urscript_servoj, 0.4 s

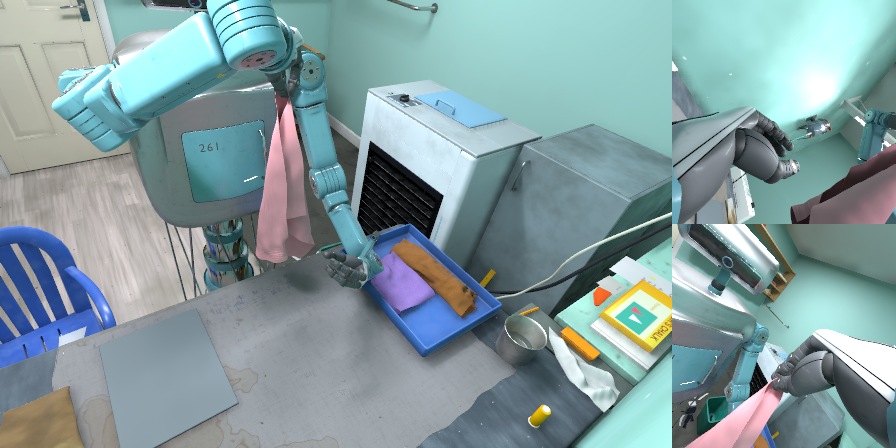R joints 108 4 -59 49 146 -105 -56, 384 24 580, -35 27 -90, -60 67 44, 0, tips 14 41 125, 21 49 125, 3 45 124. L joints 22 7 -12 56 145 -75 -15, 475 92 230, -25 -75 61, -97 23 -11, 16, tips 15 -31 124, 21 -62 125, 4 -62 125. Torso joints 376. Base. Camera 945 -253 814, -62 46 -64, 53 84 9
servoj([1.8891, 0.0707, -1.0351, 0.8498, 2.5564, -1.8269, -0.9799]) # right
rq_move(255) # right
set_thumb([0.014, 0.041, 0.125]) # right
set_index([0.021, 0.049, 0.125]) # right
set_middle([0.003, 0.045, 0.124]) # right
servoj([0.3902, 0.1266, -0.2034, 0.9692, 2.5268, -1.3118, -0.2535]) # left
rq_move(213) # left
set_thumb([0.015, -0.031, 0.124]) # left
set_index([0.021, -0.062, 0.125]) # left
set_middle([0.004, -0.062, 0.125]) # left
set_torso([0.376])
set_base([0.000, 0.000, 0.0000])

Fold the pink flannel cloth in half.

servoj([1.9079, 0.0658, -1.0296, 0.8740, 2.5445, -1.7632, -0.9276]) # right
set_thumb([0.018, 0.067, 0.114]) # right
set_index([0.019, 0.033, 0.118]) # right
set_middle([0.005, 0.038, 0.121]) # right
servoj([0.3437, 0.0689, -0.1570, 1.0013, 2.5660, -1.3001, -0.3004]) # left
set_thumb([0.015, -0.032, 0.125]) # left
set_middle([0.004, -0.063, 0.125]) # left
